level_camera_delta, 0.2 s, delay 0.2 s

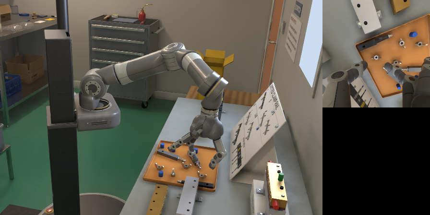R 187 649 1097, 0 100 0, -80 -1 60, 47, tips 0 -36 176, 30 124 157, 0 34 178, -30 125 157. Base. Camera 730, 2 38 92, 100 -5 0

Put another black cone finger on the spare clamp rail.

R499505499499500500499t500500500i500500500m500500500r500500500 B500500500
